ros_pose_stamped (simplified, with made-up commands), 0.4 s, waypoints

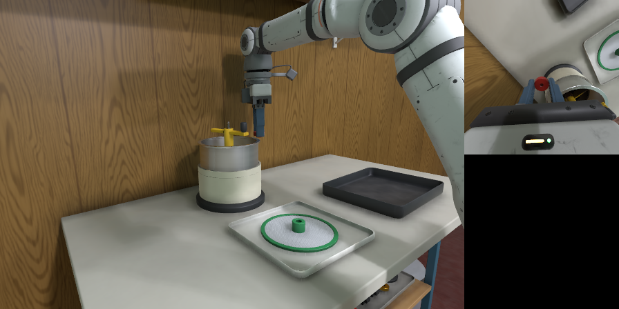R 605 -171 155, -2 0 -100, -75 66 1, 29. Camera 136 413 262, 68 -70 -22, -72 -69 -3
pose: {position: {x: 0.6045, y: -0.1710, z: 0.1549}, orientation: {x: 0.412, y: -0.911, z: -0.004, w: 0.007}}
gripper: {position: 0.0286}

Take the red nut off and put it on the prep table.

pose: {position: {x: 0.6058, y: -0.2040, z: 0.1118}, orientation: {x: 0.145, y: -0.989, z: 0.002, w: 0.008}}
gripper: {position: 0.0188}
